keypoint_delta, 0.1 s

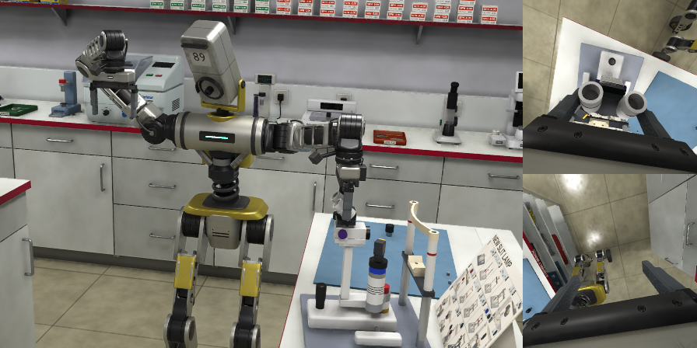R -423 363 1854, 0 100 0, -98 0 17, 110. L 228 513 1490, 1 100 0, 3 0 100, 90. Base. Camera 846, 1 28 96, 100 -4 0

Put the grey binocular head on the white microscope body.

R500500500 L500504500499501490501501510
